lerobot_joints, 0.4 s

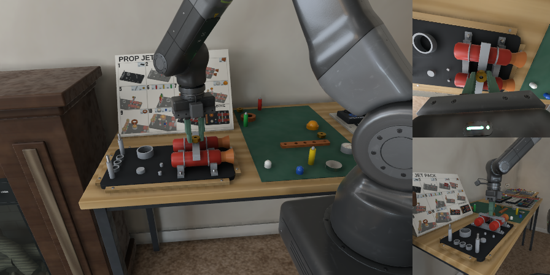R joints -43 42 94 0 44 34, 445 272 886, 0 0 -100, 16 -99 0, 24. Torso joints 470. Camera -235 312 1229, 89 -9 -45, -13 -99 -4
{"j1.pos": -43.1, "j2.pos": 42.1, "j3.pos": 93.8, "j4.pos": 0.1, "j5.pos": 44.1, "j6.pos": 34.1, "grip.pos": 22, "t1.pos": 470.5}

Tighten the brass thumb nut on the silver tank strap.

{"j1.pos": -43.1, "j2.pos": 42.2, "j3.pos": 93.8, "j4.pos": 0.1, "j5.pos": 44.0, "j6.pos": 82.3, "grip.pos": 0, "t1.pos": 470.4}
